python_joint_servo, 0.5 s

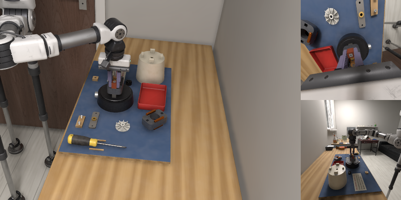R joints 62 98 -84 118 -80 91 -53, 666 -18 125, 0 0 -100, -94 -33 0, 19. Torso joints 600. Base. Camera 1122 -901 827, -26 75 -61, 92 38 8
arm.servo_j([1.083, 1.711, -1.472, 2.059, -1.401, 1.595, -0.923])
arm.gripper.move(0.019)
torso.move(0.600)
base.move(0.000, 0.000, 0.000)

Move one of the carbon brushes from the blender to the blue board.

arm.servo_j([1.082, 1.746, -1.418, 2.039, -1.347, 1.630, -0.931])
arm.gripper.move(0.000)
